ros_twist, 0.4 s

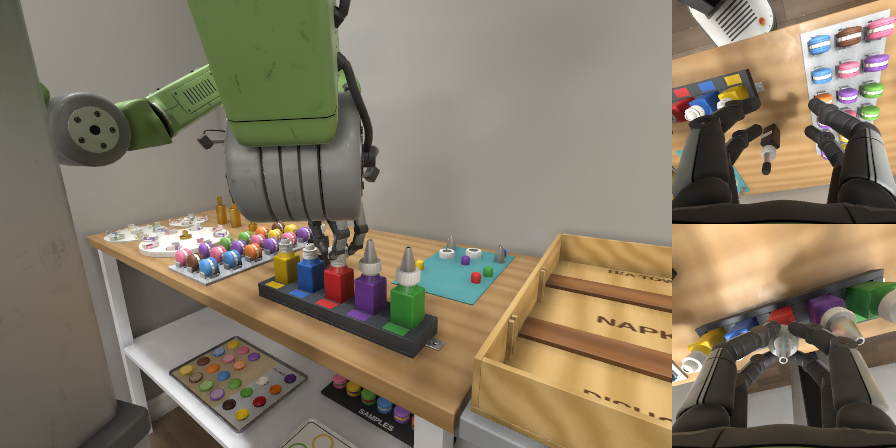R 339 -130 978, 0 0 -100, -60 -80 0, 7, tips 20 -10 145, 18 12 145, -18 12 145, -18 -13 145. L 434 100 1045, 0 0 -100, 58 81 0, 52, tips 19 34 146, 18 -34 146, -18 -34 146, -18 34 146. Base. Camera -197 -318 1170, 91 32 -25, 32 -95 -4

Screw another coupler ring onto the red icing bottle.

right_twist: {linear: {x: 0.000, y: 0.002, z: -0.001}, angular: {x: 0.00, y: 0.00, z: -2.19}}
right_gripper: {position: 0.000}
right_thumb: {thumb_x: 0.000, thumb_y: 0.000, thumb_z: 0.000}
right_index: {index_x: 0.000, index_y: 0.000, index_z: 0.000}
right_middle: {middle_x: 0.000, middle_y: 0.000, middle_z: 0.000}
right_ring: {ring_x: 0.000, ring_y: 0.000, ring_z: 0.000}
left_twist: {linear: {x: 0.000, y: 0.000, z: 0.000}, angular: {x: 0.00, y: 0.00, z: 0.00}}
left_gripper: {position: 0.053}
left_thumb: {thumb_x: 0.000, thumb_y: 0.000, thumb_z: 0.000}
left_index: {index_x: 0.000, index_y: 0.000, index_z: 0.000}
left_middle: {middle_x: 0.000, middle_y: 0.000, middle_z: 0.000}
left_ring: {ring_x: 0.000, ring_y: 0.000, ring_z: 0.000}
cmd_vel: {linear: {x: 0.000, y: 0.000}, angular: {z: 0.000}}
